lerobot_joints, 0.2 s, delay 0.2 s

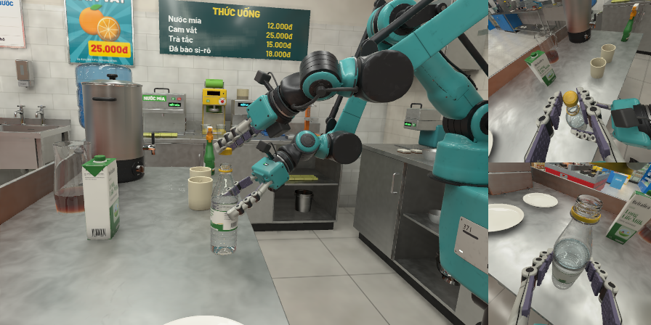R joints 1 49 161 32 38 141, 705 -106 990, 79 32 -53, 37 -93 0, 62. L joints -13 34 130 39 47 130, 708 -101 1139, 56 -61 -57, -74 -68 0, 30. Torso joints 256. Camera 768 596 1246, -14 -97 -21, -99 13 4
{"right_j1.pos": 0.9, "right_j2.pos": 48.6, "right_j3.pos": 161.2, "right_j4.pos": 31.9, "right_j5.pos": 38.3, "right_j6.pos": 141.3, "right_grip.pos": 53, "left_j1.pos": -13.1, "left_j2.pos": 33.7, "left_j3.pos": 130.0, "left_j4.pos": 39.3, "left_j5.pos": 47.1, "left_j6.pos": 129.5, "left_grip.pos": 26, "t1.pos": 255.9}

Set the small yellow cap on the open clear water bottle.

{"right_j1.pos": 0.9, "right_j2.pos": 48.5, "right_j3.pos": 161.1, "right_j4.pos": 31.9, "right_j5.pos": 38.4, "right_j6.pos": 141.3, "right_grip.pos": 47, "left_j1.pos": -12.6, "left_j2.pos": 36.1, "left_j3.pos": 134.2, "left_j4.pos": 39.4, "left_j5.pos": 47.6, "left_j6.pos": 129.2, "left_grip.pos": 0, "t1.pos": 255.9}
